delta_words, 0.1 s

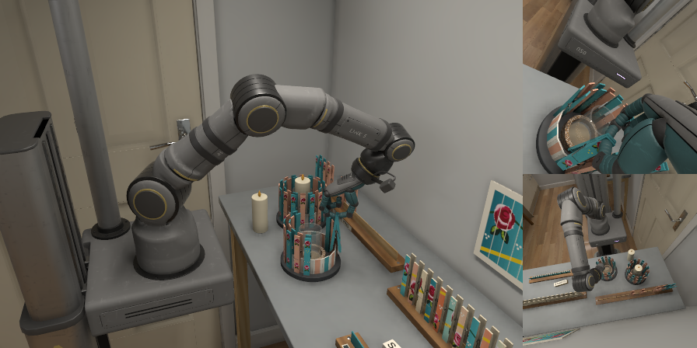R 162 500 812, 0 100 0, -97 0 23, 0, tips 15 31 90, 16 47 92, 6 38 53. Base. Camera 634, -1 43 90, 100 2 0

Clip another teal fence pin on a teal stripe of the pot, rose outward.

R right 1 down 22 away 1 tipaway 0t502513492i503487491m500500500 B500500500
